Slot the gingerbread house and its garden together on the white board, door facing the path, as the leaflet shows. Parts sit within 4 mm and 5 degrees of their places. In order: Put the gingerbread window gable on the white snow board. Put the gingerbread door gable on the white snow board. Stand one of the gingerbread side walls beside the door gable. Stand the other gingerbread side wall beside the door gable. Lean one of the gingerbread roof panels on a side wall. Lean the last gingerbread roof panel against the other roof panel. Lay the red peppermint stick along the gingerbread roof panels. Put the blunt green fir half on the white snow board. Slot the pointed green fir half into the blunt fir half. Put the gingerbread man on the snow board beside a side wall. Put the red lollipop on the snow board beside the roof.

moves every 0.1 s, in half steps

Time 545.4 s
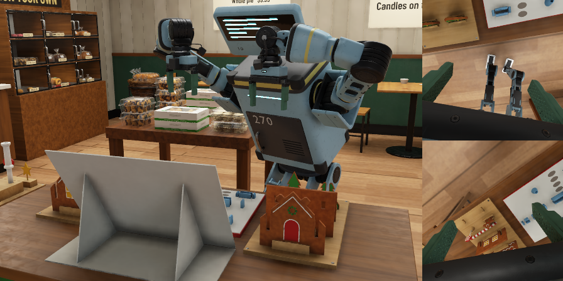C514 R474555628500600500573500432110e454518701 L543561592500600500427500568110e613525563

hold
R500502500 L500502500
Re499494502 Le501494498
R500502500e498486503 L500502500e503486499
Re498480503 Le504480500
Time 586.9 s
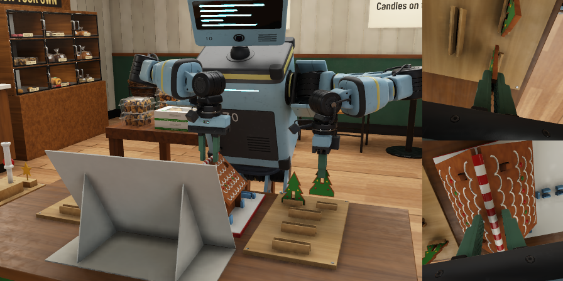C514 R498592546499600500405499532028e445532603 L576605549501600499536501593006e647541578

R479470510e481474514 L410454500
R458478521 L404460505
R435492535 L403472519
R417488542 L402476528
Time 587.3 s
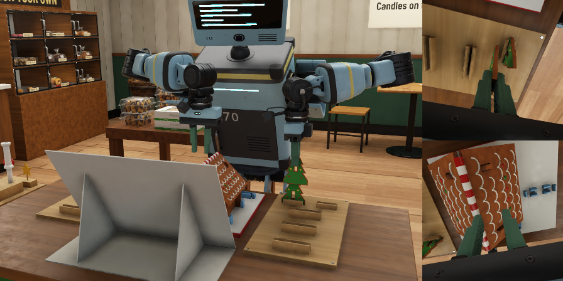C514 R489587550499600500405499532028e437528607 L556596551501600499536501593006e631530567

R408494548 L403482538
R406496551 L406486544502500501500
R406496551 L408490548e407476474
R404496550 L407490550e406474480
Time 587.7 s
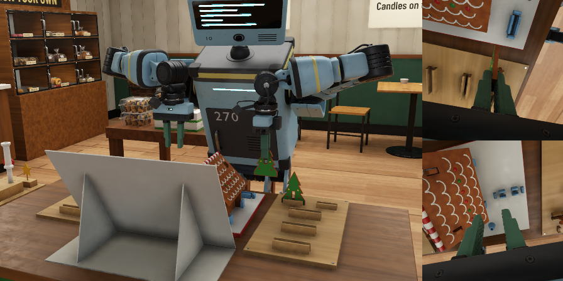C514 R469585561499600500405499532028e418527619 L535593560501600499536500593006e611525560

R404498550 L407488550e402474487
R404498550501500498500 L408488548500498500500e403478493
R405498549 L407484545e401482499
R407498550 L405482541e402486504
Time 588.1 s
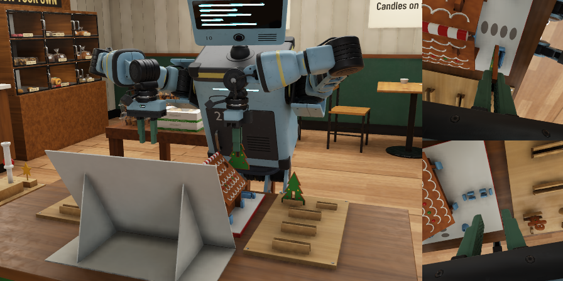C514 R448585572500600500405500532028e403529635 L515590571502600499535500594006e589520558

R406498551 L403482538e403486512
R404500550 L401486532501498503500e402494516
R404500550 L398490523e402500520
R406500551 L396496514500498500500e401508525
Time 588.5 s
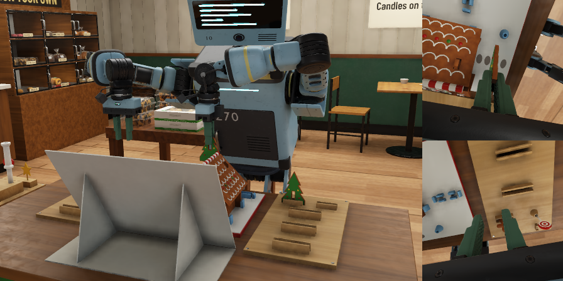C514 R430585581500600500405500532028e394532653 L496587577501600499534500594006e567518561

R408504551 L397506498e406520525
R413508547 L401520484e413532525
R430508536 L411536469e421542523
R450510527 L423554458499498502500e429552522
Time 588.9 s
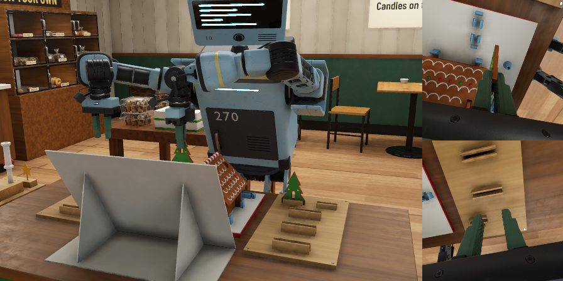C514 R409586592500600500405500532028e389536667 L471591576502600500534499594006e547525567

R474506514500500500500 L440568457
R492502505 L455576462
L474568474
L491554485
